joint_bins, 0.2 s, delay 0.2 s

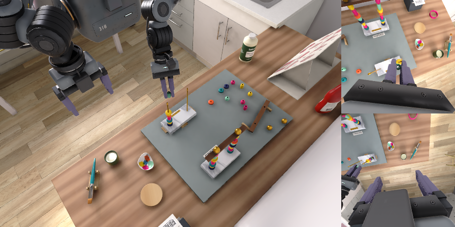R joints 148 -6 142 69 84 67 -128, 530 -314 432, 0 0 -100, 0 -100 0, 94. L joints 117 11 -104 100 -62 -1 -28, 528 -65 233, 43 -24 -87, -49 -87 0, 15. Torso joints 649. Base. Camera 949 -357 894, -45 31 -84, 64 77 -6

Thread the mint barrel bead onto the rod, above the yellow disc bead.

128 128 128 128 128 128 128 255 126 129 128 128 130 127 126 35 128 128 128 128
